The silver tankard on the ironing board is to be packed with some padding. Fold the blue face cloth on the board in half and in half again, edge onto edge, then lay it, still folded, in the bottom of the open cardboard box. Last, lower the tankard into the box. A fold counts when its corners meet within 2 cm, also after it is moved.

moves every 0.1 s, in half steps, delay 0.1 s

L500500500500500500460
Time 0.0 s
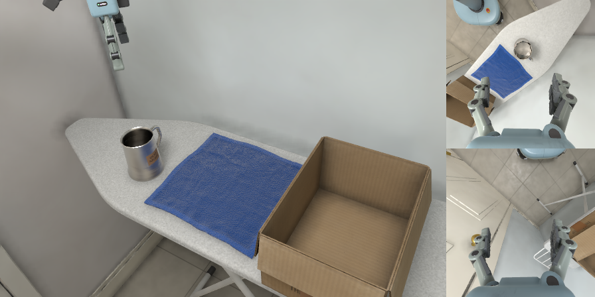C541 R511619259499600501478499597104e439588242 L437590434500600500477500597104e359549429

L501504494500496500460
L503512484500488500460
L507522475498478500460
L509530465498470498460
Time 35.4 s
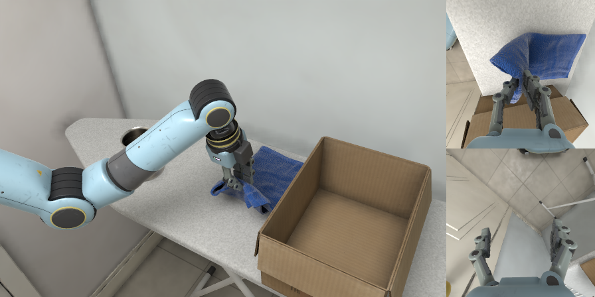C541 R512662259499600501478499597104e439632242 L498647394515598513559481579007e419625369

L555488571489500506500
L553506568489500502500
L552524566490500500500
L547544559495500495500
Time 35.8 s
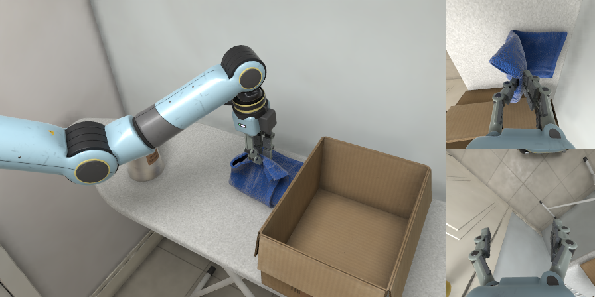C541 R512662259500600501478499597104e439632242 L509644408510599504559490580006e430608380

L541556549498500491500
L528562534502500488500
L518556522505502487500
L510552512504502489500
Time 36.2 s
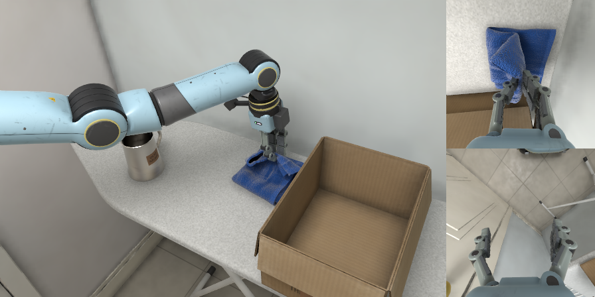C541 R512663259500600501478499597104e439632242 L517654419514599501559491580006e436594385

L506544509504500491500
L503528505504500493500
L502510502503500496500
hold
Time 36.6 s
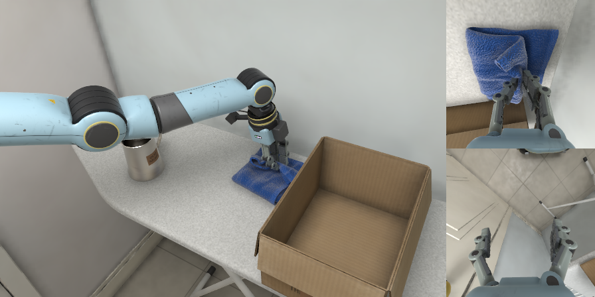C541 R512663259499600501478499597104e439632242 L518663421521598503558485580006e435596385

L500500498
hold
hold
L500500500500500500519
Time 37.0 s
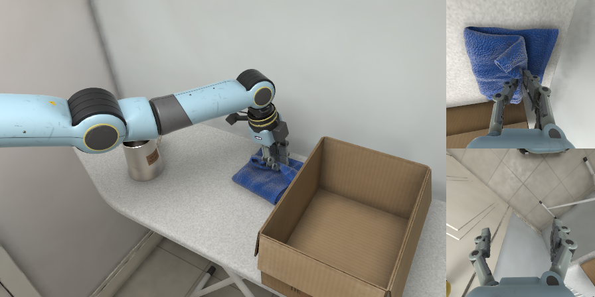C541 R512662259499600501478499597104e439632242 L519663421521598504558484580006e435597385

hold
hold
hold
hold
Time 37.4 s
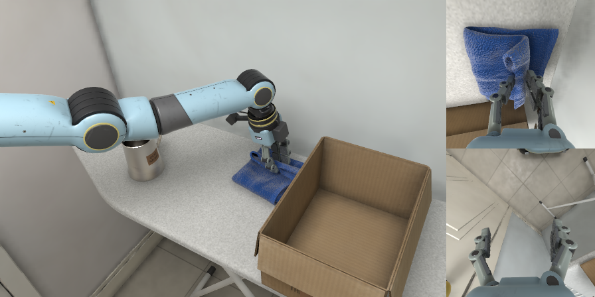C541 R512662259499600501478499597104e439632242 L519663421521598504558484580026e435596385

L506500509507500497500
L515500524518498494500
L522492529522496490500
L522482529522496490500
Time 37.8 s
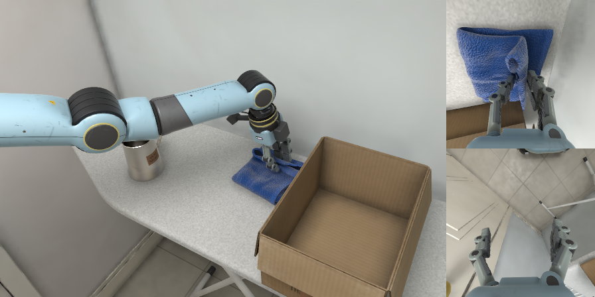C541 R512662259499600501478499597104e439632242 L520663423523597509557479579026e436596384

L514466519515498497500
L503452505505498505540
L488456487503498507540
L474474470504498503540
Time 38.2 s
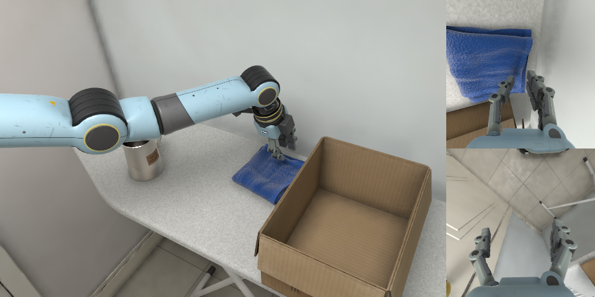C541 R512662259499600501478499597104e439632242 L523657427525595520555469577027e437595383

L460492459506498499500
L453494451509498498500
L447494442509498498500
L452496447507500497500
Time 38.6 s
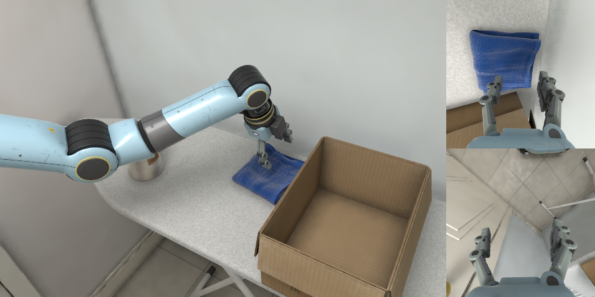C541 R512662259499600501478499597104e439632242 L516653420524594525554465577067e428612379

L463498462504500499500
L478500479502500500500
L491502492
hold
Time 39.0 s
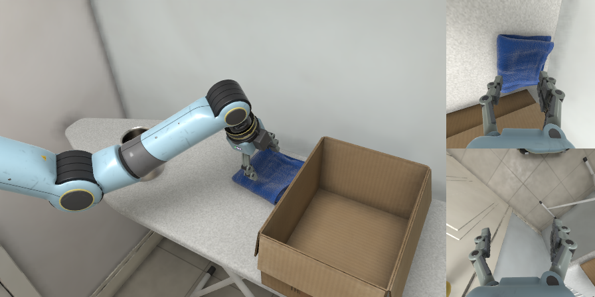C541 R512662259499600501478499597104e439632242 L508652411526592529553461575067e420622374

hold
L508504522493500503460
L515510546489500506460
L522516572482500508460
